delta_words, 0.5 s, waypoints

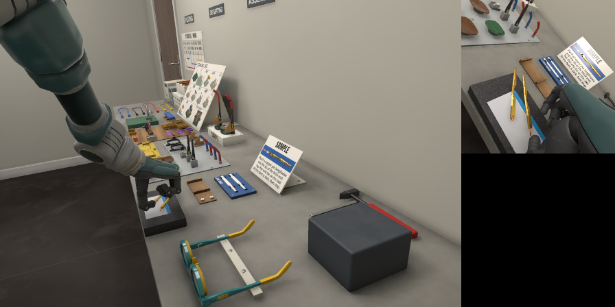R -182 345 631, 2 100 4, 66 -4 75, 20, tips 16 23 107, 17 72 108, 6 43 74, -10 40 66, -21 39 60. Base. Camera 382, -3 35 94, 100 7 0

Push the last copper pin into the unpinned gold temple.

R right 3 down 6 away 6 tipaway 1 ccw 28 tipright 1 open 1t500500500i500500500m500500500r500500500l500500500 B500500500
